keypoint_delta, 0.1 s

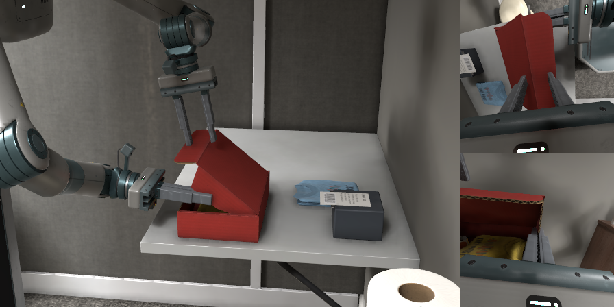R -52 535 1227, 98 9 -18, -19 5 -98, 2. L -72 438 1362, 20 98 -3, -97 20 14, 49. Base. Camera 634, 0 33 94, 100 0 0

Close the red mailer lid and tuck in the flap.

R499499500501501505500501497 L502509500506500498497500500 B500500500
